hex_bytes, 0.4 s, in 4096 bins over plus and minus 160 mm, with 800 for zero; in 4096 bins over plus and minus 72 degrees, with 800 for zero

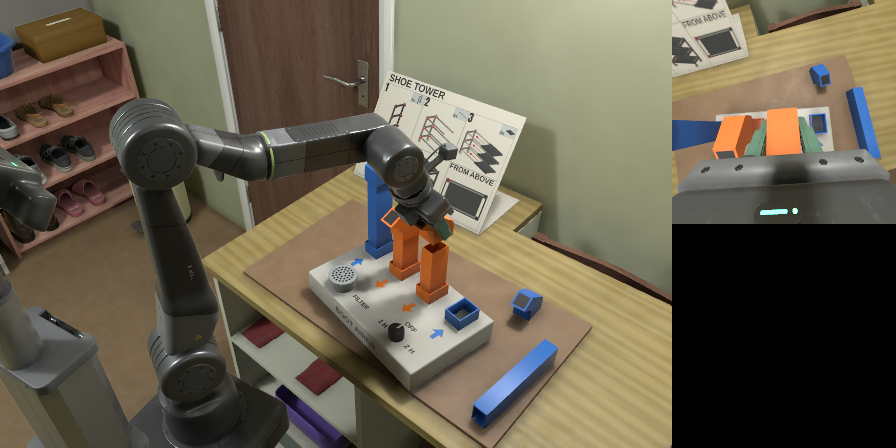R 156 711 870, 39 88 27, 58 0 -82, 37. Base. Camera 956, -3 62 78, 100 5 0

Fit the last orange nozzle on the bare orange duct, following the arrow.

79981F8B1800800800C01800800800
